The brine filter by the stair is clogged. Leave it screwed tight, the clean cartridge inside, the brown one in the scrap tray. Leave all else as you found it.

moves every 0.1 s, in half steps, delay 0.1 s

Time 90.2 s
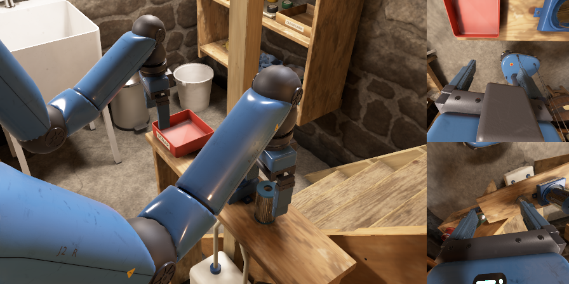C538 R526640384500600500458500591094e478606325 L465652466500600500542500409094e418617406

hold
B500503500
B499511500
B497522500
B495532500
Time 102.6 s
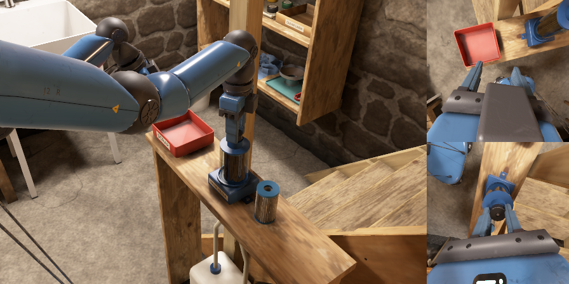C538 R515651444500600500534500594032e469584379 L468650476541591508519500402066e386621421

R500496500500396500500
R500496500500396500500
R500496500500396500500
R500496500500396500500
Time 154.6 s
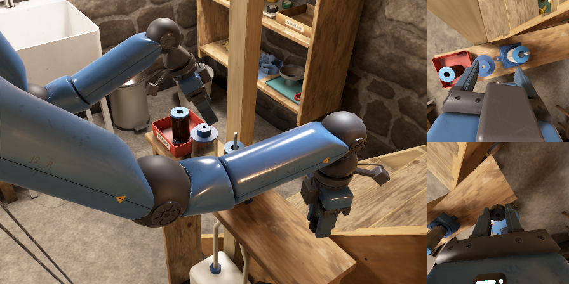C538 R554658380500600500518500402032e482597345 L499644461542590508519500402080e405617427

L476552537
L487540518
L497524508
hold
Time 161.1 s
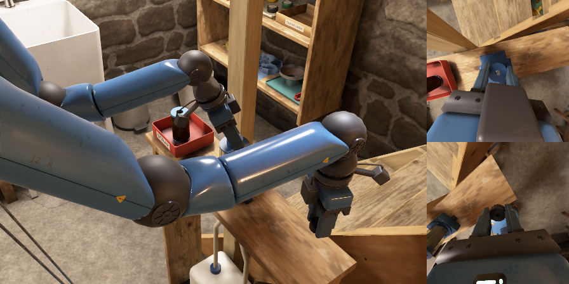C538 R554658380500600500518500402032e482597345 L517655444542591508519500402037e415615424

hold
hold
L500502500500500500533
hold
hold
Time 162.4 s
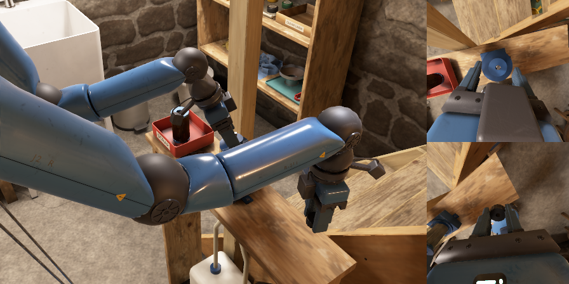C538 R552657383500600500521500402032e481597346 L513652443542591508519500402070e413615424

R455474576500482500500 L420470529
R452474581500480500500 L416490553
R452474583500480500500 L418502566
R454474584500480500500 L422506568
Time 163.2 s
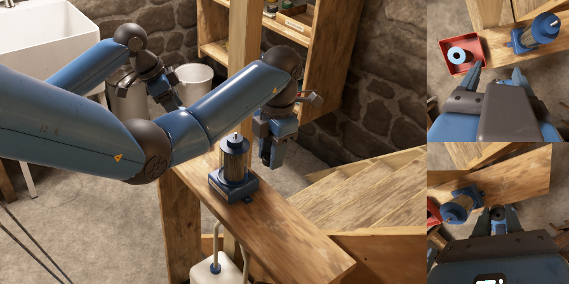C538 R532646418500600500549500413032e474595362 L479649467542590508519499402070e390620422

R450482583500478500500 L448504544
R450488581500480500500 L469502527
R451496575500482500500 L486502514
R455506566502484502500
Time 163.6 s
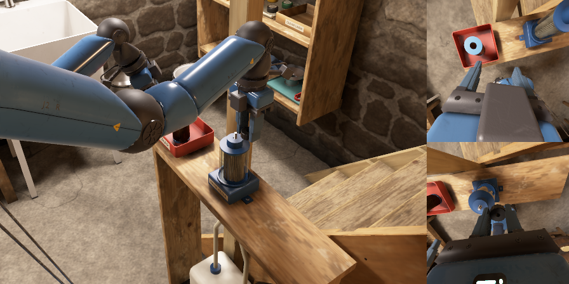C538 R521643436500600500563499422032e471588373 L468650475542590508519500402070e386621421

R471518540502490502500
R489522516502496500500
R499514504
R500502500
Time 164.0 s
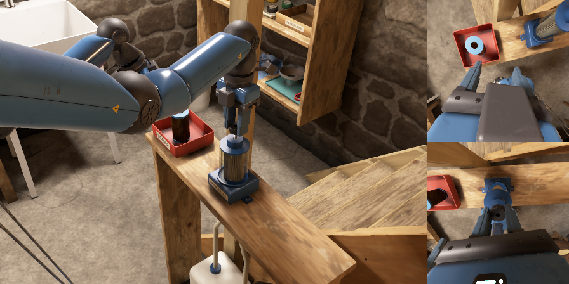C538 R515646444500600500567500426032e469584379 L468650475542591508520500402070e386621421

hold
hold
hold
hold
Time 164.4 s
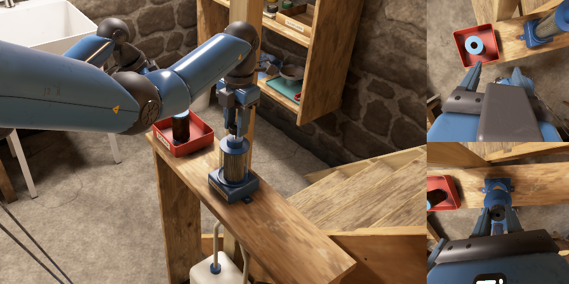C538 R515646444500600500567501426032e469584379 L468650475542591508520500402070e386621421

hold
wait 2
R500506500
R498514500
R498518500
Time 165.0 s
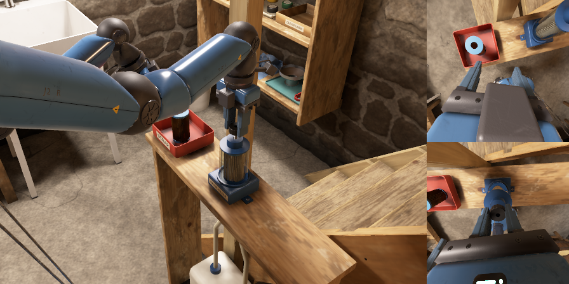C538 R516647444500600500567501426032e469584379 L468650475542591508520500402070e386621421

R500518500
R500510500
hold
hold
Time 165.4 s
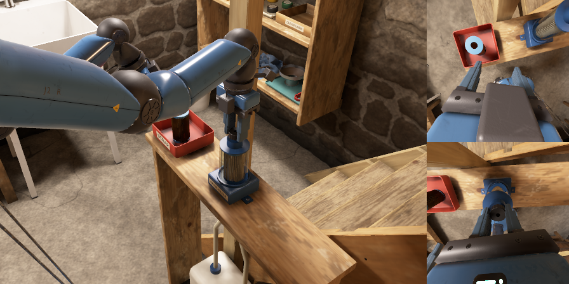C538 R516650444500600500567500426033e469584379 L468650475542591508520500402070e386621421

R500502500500542500500
R500502500500586500500
R498502500500602500500
R498502502500604500500
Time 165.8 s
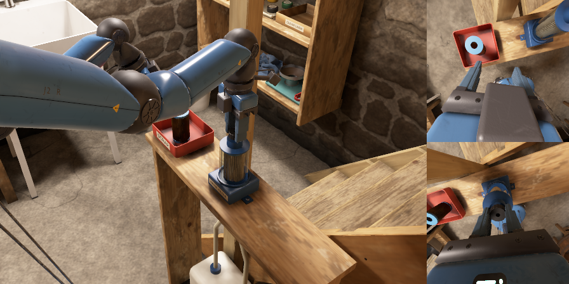C538 R516650444500600500541500409033e469584379 L468650475542591508520500402070e386621421

R498502502500604500500
R498502502500602500500
R498502502500602500500
R500502502500604500500
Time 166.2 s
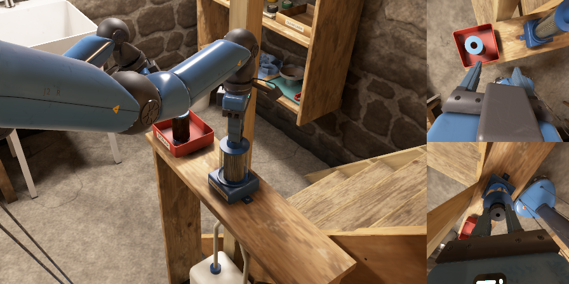C538 R516650444500600500465500406033e469584379 L468650475542591508520500402070e386621421

R500502502500604500500
R500502502500604500500
R499502504500604500500
R499502504500604500500
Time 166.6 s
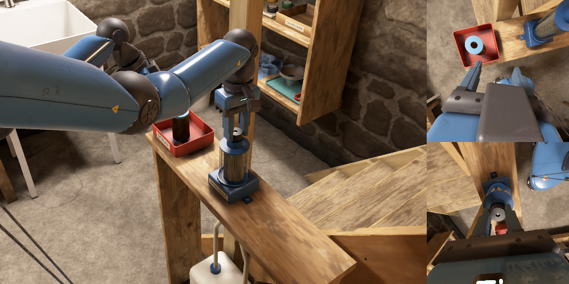C538 R515650444500600500409500458033e469584379 L468650475542591508520500402070e386621421

R499502504500602500500
R499502504500604500500
R499502504500604500500
R501502504500602500500
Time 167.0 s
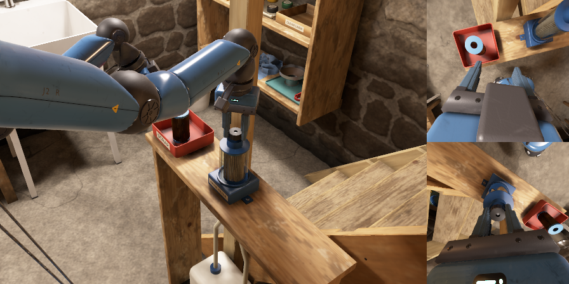C538 R515650444500600500406500534033e469584379 L468650475542591508520500402070e386621421

R502502502500602500500
R502502502500604500500
R502502502500604500500
R502502502500604500500
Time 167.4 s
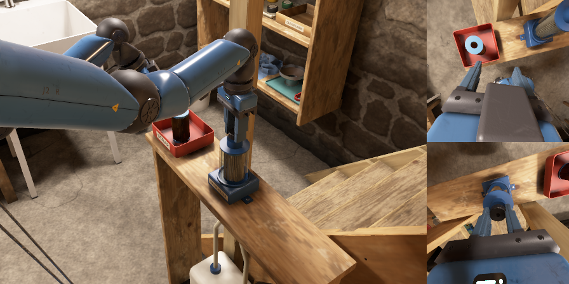C538 R515650444500600500457500590033e469584379 L468650475542591508520500402070e386621421

R502502502500604500500
R502502502500604500500
R502502502500604500500
R502502502500604500500
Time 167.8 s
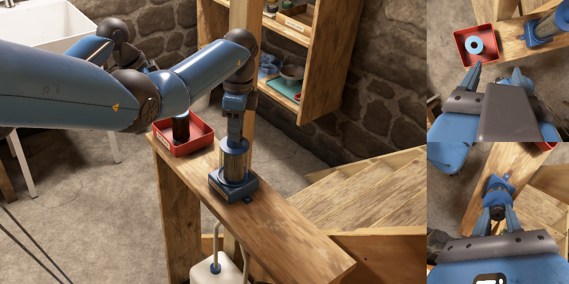C538 R515650444500600500534500594033e469583379 L468650475542591508520500402070e386621421

R502502500500602500500
R502502500500602500500
R502502500500604500500
R500502500500604500500
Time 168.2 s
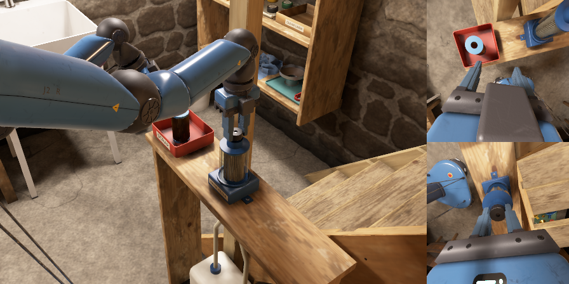C538 R515650444500600500590500544033e469584379 L468650475542591508520500402070e386621421

R500502500500604500500
R500502500500596500500
R500502500500560500500
hold
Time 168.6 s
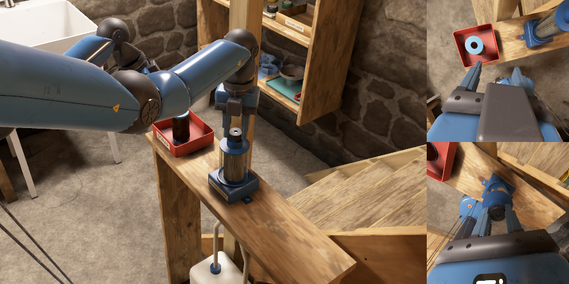C538 R515650444500600500595500469033e469584379 L468650475542591508520500402070e386621421

hold
hold
R500502500500500500511
hold
hold
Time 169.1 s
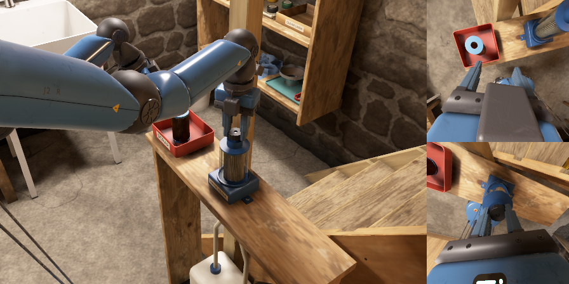C538 R515650444500600500592500460033e469584379 L468650475542591508520500402070e386621421

hold
R500498500
hold
R498498500500474500500
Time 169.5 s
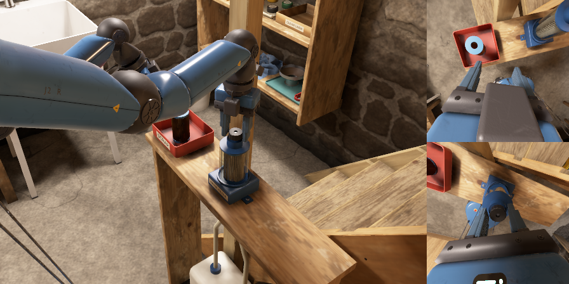C538 R516651444500600500592500460044e469584379 L468650475542591508520500402070e386621421

R500500500500430500500
R500500500500402500500
R500498500500392500500
R500498500500390500500
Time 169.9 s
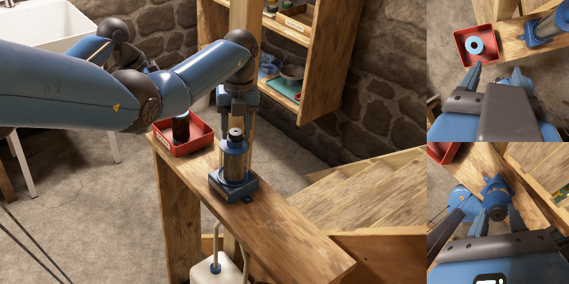C538 R515651444500600500599500514044e469584379 L468650475542591508520500402070e386621421

R500500500500392500500
R500500498500392500500
R498498498500390500500
R498498500500390500500
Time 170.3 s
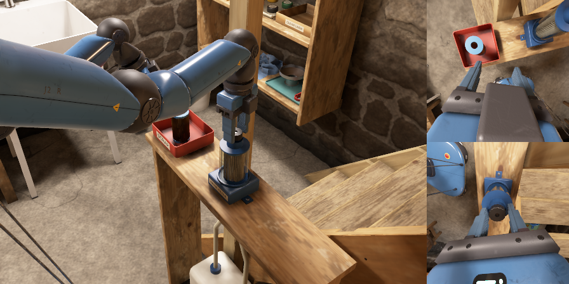C538 R516651444500600500556500583044e469584379 L468650475542591508520500402070e386621421

R500500500500392500500
R500500500500392500500
R500498500500392500500
R500498500500392500500
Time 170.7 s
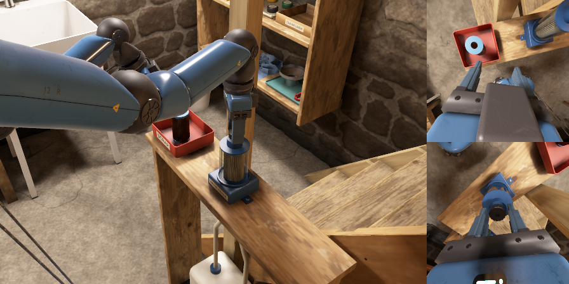C538 R515651444500600500477500597044e469584379 L468650475542591508520500402070e386621421

R500500500500390500500
R500500500500390500500
R500498500500392500500
R500498500500392500500
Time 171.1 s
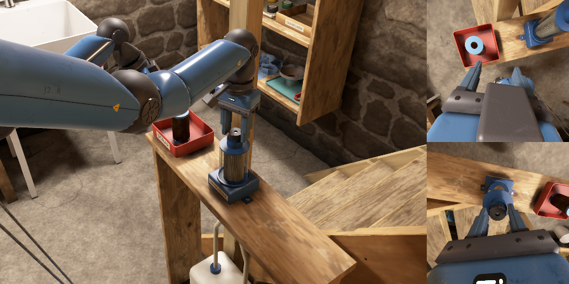C538 R516651444500600500412500548044e469584379 L468650475542591508520500402070e386621421

R500500498500392500500
R498500498500392500500
R498500500500392500500
R500498500500390500500
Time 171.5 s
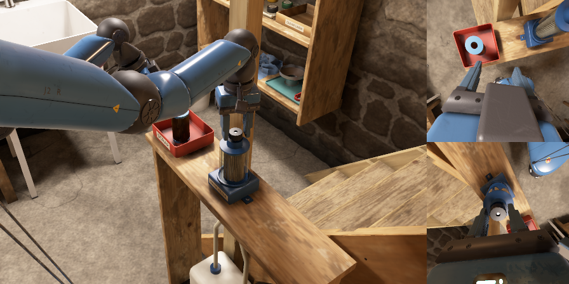C538 R515651444500600500405500469044e469584379 L468650475542591508520500402070e386621421

R500498500500390500500
R500500500500392500500
R500500500500392500500
R500498500500416500500
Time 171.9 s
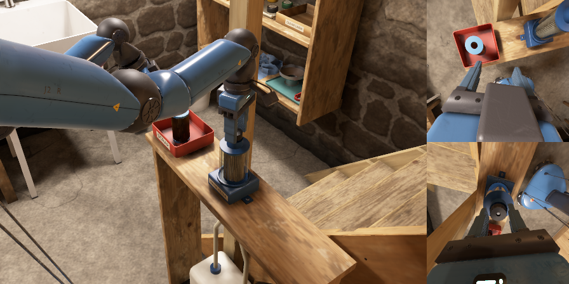C538 R516650444500600500459500409044e470583379 L468650475542591508520500402070e386621421

R500498500500460500500
hold
hold
R498500498500500500460
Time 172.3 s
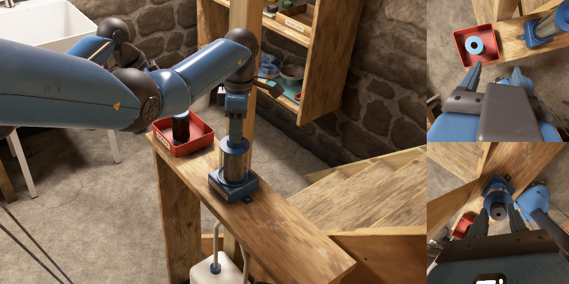C538 R516650444500600500486500401044e470583379 L468650475542591508520500402070e386621421

R498500498500500500460
R500500500500500500460
R500500500500500500461
hold
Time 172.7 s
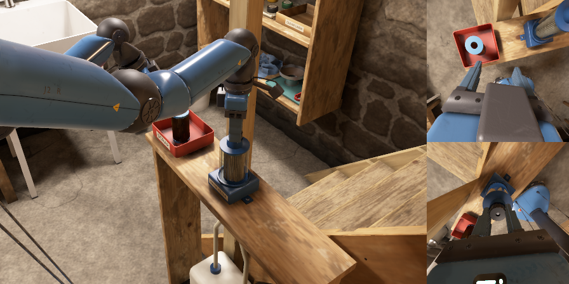C538 R515650444499600500486500401033e469583379 L468650475542591508520500402070e386621421

hold
R500500502500508500500
R500500502500546498500
R500500502500586498500
R500500502500606500500
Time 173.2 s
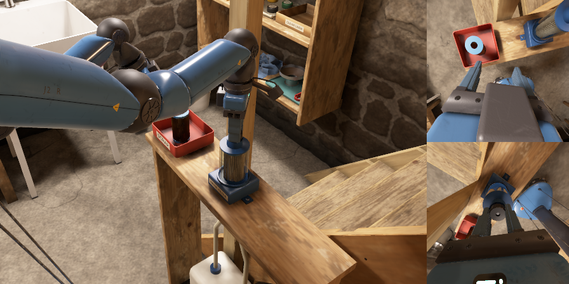C538 R515650444500600500472500404033e469584379 L468650475542591508520500402070e386621421

R500500502500610500500
R500500502500610498500
R500500502500608498500
R500500502500608498500
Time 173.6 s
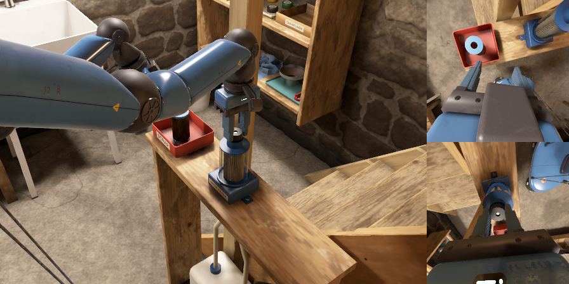C538 R515650444500600500411500455033e469583379 L468650475542591508520500402070e386621421

R500500502500608498500
R500500502500608498500
R500500502500610498500
R500500502500610498500
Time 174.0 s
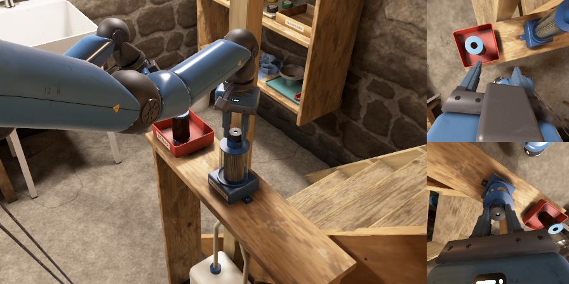C538 R515650444499600500406499535033e469584379 L468650475542591508520500402070e386621421

R502500502500610500500
R500500502498608500500
R500500502498608498500
R500500502500610500500
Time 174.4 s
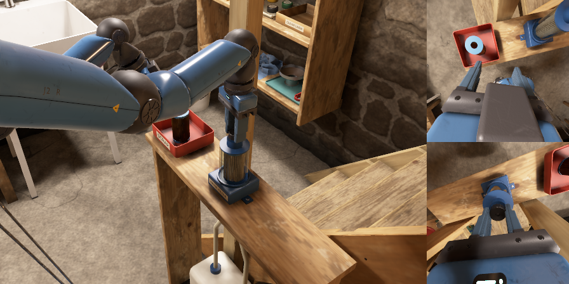C538 R515650444499600500463500593033e469584379 L468650475542591508520500402070e386621421

R500500502500610500500
R500500500498608500500
R500500502500608500500
R500500502500608500500
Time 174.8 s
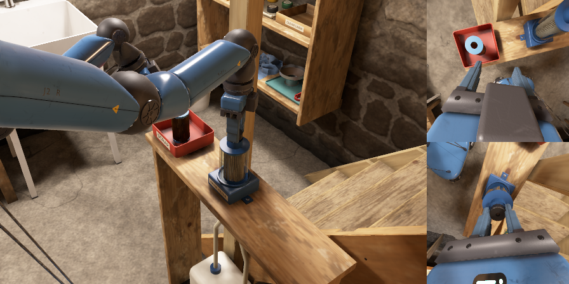C538 R515651444500600500544500590033e469584379 L468650475542591508520500402070e386621421

R500500502500608500500
R500500500500610500500
R500500500500610500500
R500500502500608500500
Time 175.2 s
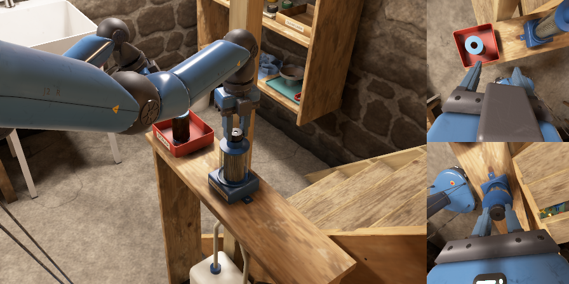C538 R515651444500600500596500528033e469584379 L468650475542591508520500402070e386621421

R500500502500602500500
R500500502500564500500
hold
hold
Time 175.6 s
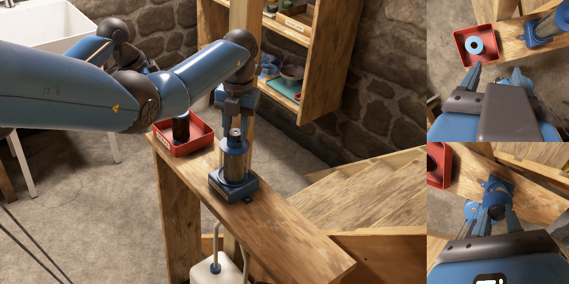C538 R515651444500600500592500462033e469584379 L468650475542591508520500402070e386621421

R500500500500500500500
hold
hold
R500500502500500500511
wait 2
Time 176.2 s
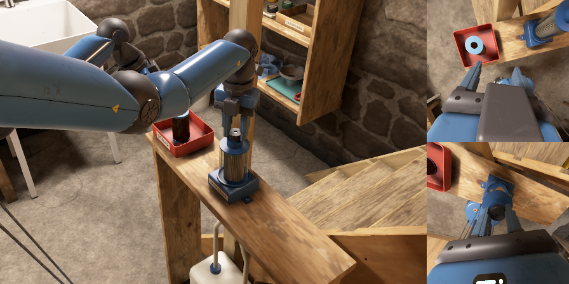C538 R515651444500600500592500460033e469584379 L468650475542591508520500402070e386621421

hold
R500500500
hold
R500498498500492500500
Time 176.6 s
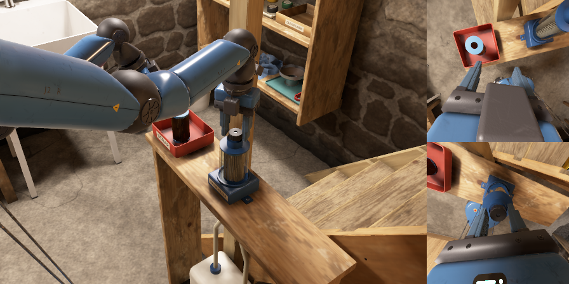C538 R515651444500600500592500460044e469584379 L468650475542591508520500402070e386621421

R500498498500454500500
R500498500500412500500
R500500500500394500500
R500500500500392500500
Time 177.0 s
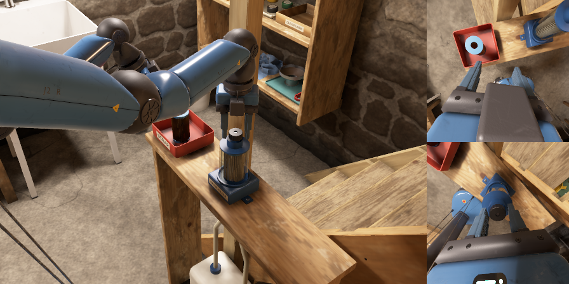C538 R516650444500600500600500504044e469584379 L468650475542591508520500402070e386621421

R500500500500392500500
R498500500500392500500
R498500500500392500500
R500498500500390500500
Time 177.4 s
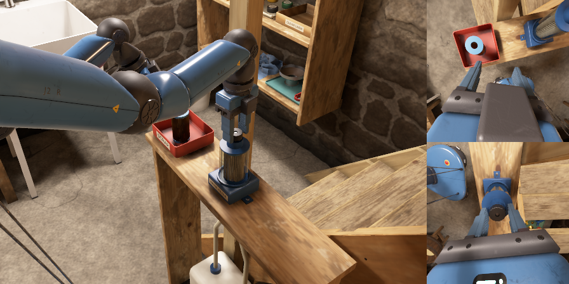C538 R515651444500600500565500576044e469584379 L468650475542591508520500402070e386621421

R500498500500390500500
R500500498498392500500
R500500498498392500500
R500498500500390500500
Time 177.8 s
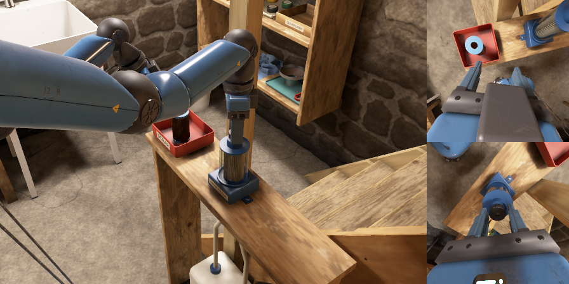C538 R516651444500600500487500599044e469584379 L468650475542591508520500402070e386621421

R500500500500392502500
R498500500500392500500
R500498500500390500500
R498500498500390500500
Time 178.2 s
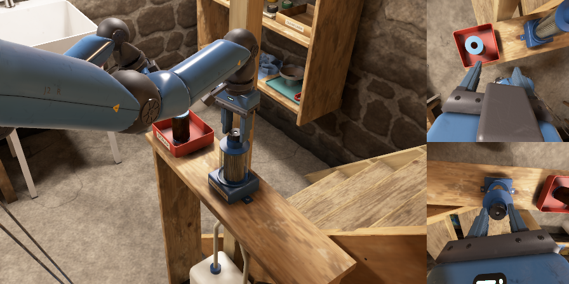C538 R515651444500600500418500557044e469584379 L468650475542591508520500402070e386621421

R500498500500392500500
R500500500500392500500
R500498500500392500500
R500500500500392500500
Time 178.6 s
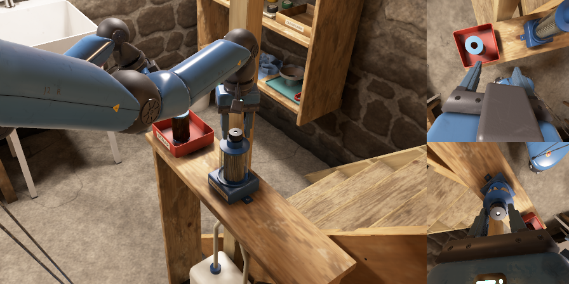C538 R516650444500600500402500478044e469584379 L468650475542591508520500402070e386621421

R500500500500392500500
R500500500500390500500
R498500500500390500500
R500498500500400500500
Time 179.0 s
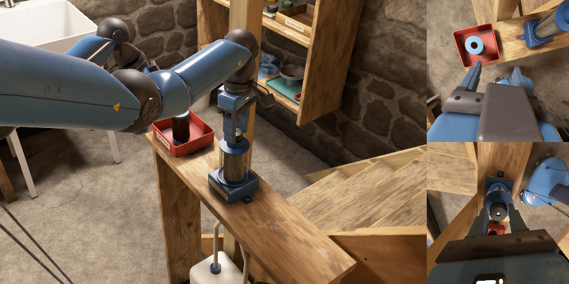C538 R516651444500600500450500413044e470583379 L468650475542591508520500402070e386621421

R500500498500438500500
R500500498500478500500
hold
hold
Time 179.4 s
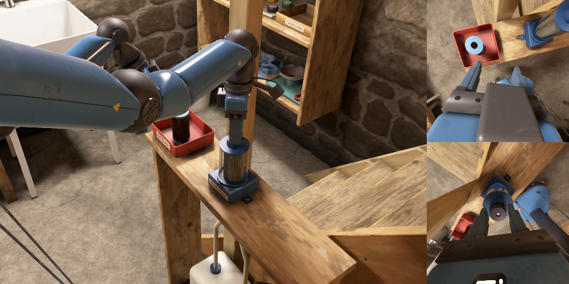C538 R516651444500600500487500401044e470583379 L468650475542591508520500402070e386621421

R500498500500500500460
R500500500500500500460
R498500500500500500460
R498500500500500500462
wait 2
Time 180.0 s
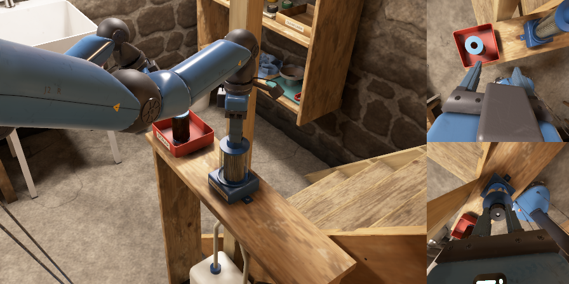C538 R516651444499600500487500401033e470583379 L469650475542591508520500402070e386621421

R500498502500508498500
R500498502500546498500
R500498502500588500500
R500498502500606500500
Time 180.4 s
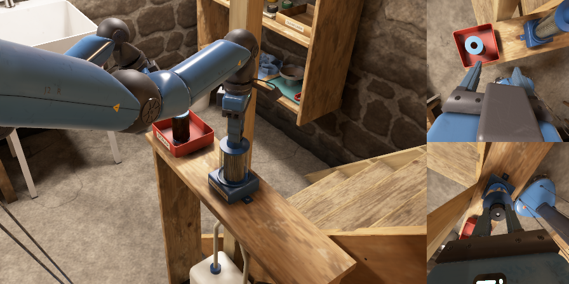C538 R516651444500600500463500407033e469584379 L468650475542591508520500402070e386621421

R500498502500610498500
R500498502500610498500
R500498502500608500500
R500498502500608500500
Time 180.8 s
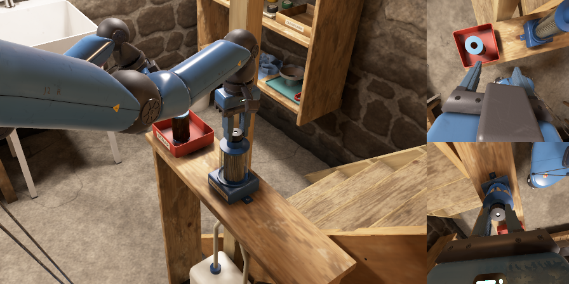C538 R515651444500600500407499464033e469584379 L468650475542591508520500402070e386621421

R500498502500610498500
R500498502500610498500
R502498502500610498500
R502498502500610498500
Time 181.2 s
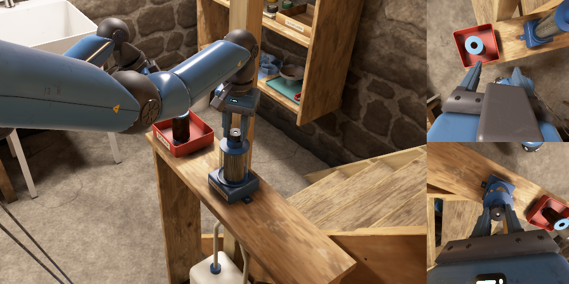C538 R515651444499600500411499545033e469584379 L468650475542591508520500402070e386621421

R502498502500608498500
R502498502500608498500
R502498502500610500500
R502498502500610500500
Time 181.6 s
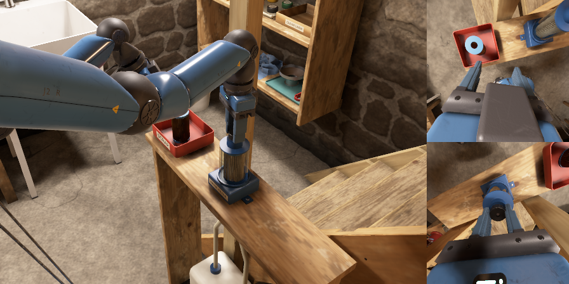C538 R515651444499600500473499596033e469584379 L468650475542591508520500402070e386621421

R502498502498608498500
R502500500498608500500
R502500500500608500500
R502500500500610500500
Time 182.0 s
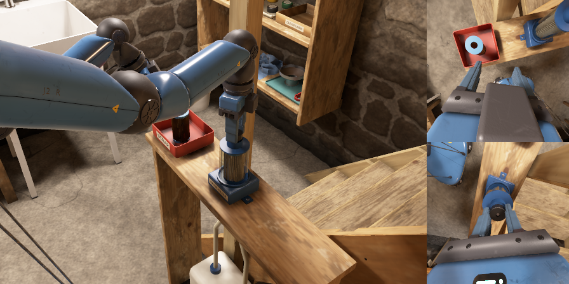C538 R515651444500600500552500585033e469584379 L468650475542591508520500402070e386621421

R502500500500610500500
R502498500500608500500
R502498500500608500500
R500498500500610500500
